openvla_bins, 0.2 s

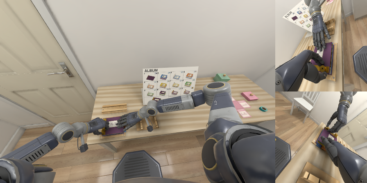R -38 242 657, -5 63 77, -99 7 -11, 30, tips 56 104 75, 27 143 97, 4 154 102, -18 145 97, -40 123 85. L -224 256 599, 0 63 77, -74 52 -43, 27, tips 15 -26 125, 24 -68 126, 6 -68 126, -10 -40 65, -22 -39 59. Base. Camera 675, 0 -64 -77

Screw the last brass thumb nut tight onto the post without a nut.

128 128 128 128 128 128 39 128 128 128 128 128 128 128 128 128 128 128 128 128 128 128 128 128 128 128 128 128 73 128 128 128 128 128 128 128 128 128 128 128 128 128 128 128 128 128 128
